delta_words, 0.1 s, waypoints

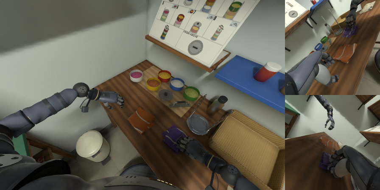R 211 663 149, -35 86 36, -60 -50 62, 13, tips 15 33 124, 21 61 125, 4 61 125, -13 62 121, -28 64 110. L -159 584 360, 18 98 3, -97 18 -16, 40, tips 15 -20 125, 21 -75 125, 4 -75 125, -13 -75 122, -28 -77 109. Base. Head 8 52. Camera 697, 0 79 62, 100 0 0

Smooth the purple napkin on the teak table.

R left 11 down 7 away 11 tipaway 0 close 1t500500500i500500500m500500500r500500500l500500500 L right 0 close 1t500500500i500500500m500500500r500500500l500500500 B500500501 E501500
